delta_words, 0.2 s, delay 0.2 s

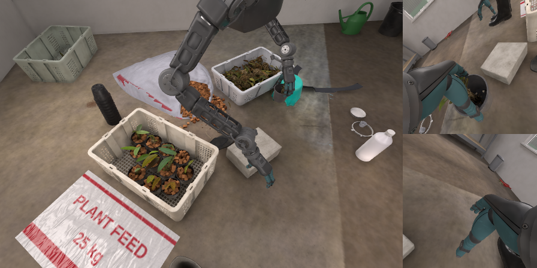R 262 842 418, 0 100 0, 76 0 -65, 96, tips 15 -12 123, 21 106 124, 4 106 125, -13 107 122. L 487 807 960, 1 100 0, -16 1 99, 95, tips 15 10 124, 21 -100 126, 4 -100 125, -12 -95 121. Base. Camera 1130, 0 79 61, 100 0 0

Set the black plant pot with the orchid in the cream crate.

R left 1 L left 1 close 15t500496501i500503500m500501500r500501500 B484483441
